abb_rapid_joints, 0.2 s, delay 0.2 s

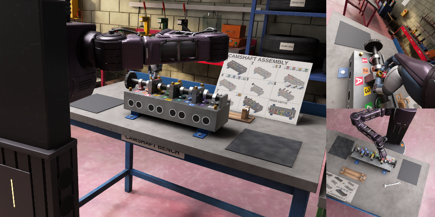R joints 97 56 -95 119 78 -55 27, 475 -115 167, 0 0 -100, 76 65 0, 11, tips 14 22 91, 15 54 92, 6 38 52, -9 36 47, -18 35 43. Torso joints 641. Base. Camera -676 -611 445, 89 34 -31, 37 -93 5
MoveAbsJ [96.8,56.4,-94.5,119.1,78.1,-55.4,26.7], vmax, fine, tool0;
g_MoveTo 11.1;
Set_thumb [14.4,22.3,90.7];
Set_index [14.8,53.7,92.3];
Set_middle [5.5,38.3,52.4];
Set_ring [-8.9,36.0,47.2];
Set_little [-18.4,35.2,42.9];
Set_torso [640.6];
Set_base [0.0,0.0,0.0];

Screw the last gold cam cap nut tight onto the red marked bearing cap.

MoveAbsJ [96.0,57.3,-94.0,116.0,81.7,-54.1,19.4], vmax, fine, tool0;
g_MoveTo 11.3;
Set_index [14.3,53.5,90.9];
Set_middle [5.5,38.3,52.3];
Set_ring [-8.6,35.8,47.1];
Set_little [-18.1,35.2,42.8];
